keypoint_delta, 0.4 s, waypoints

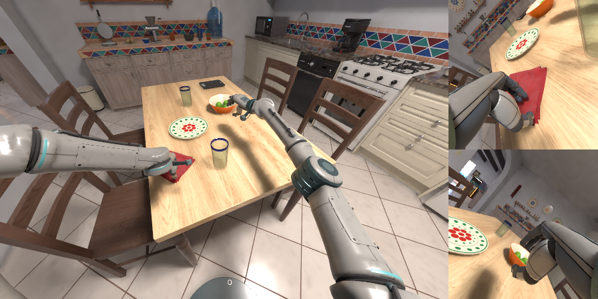R 38 388 720, -36 78 51, -45 -63 64, 45, tips 15 18 122, 21 77 123, 4 77 123, -13 78 119, -28 80 107. L -211 508 399, -1 100 2, 28 2 -96, 33, tips 15 -24 122, 21 -72 123, 4 -71 123, -12 -72 120, -27 -74 108. Camera 545, 0 69 73, 100 0 0

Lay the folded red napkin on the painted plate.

R500500500498497503503502497t500500500m500499500l500500500 L499520503500500502504501493t500500500i500500500r500500500l500500500
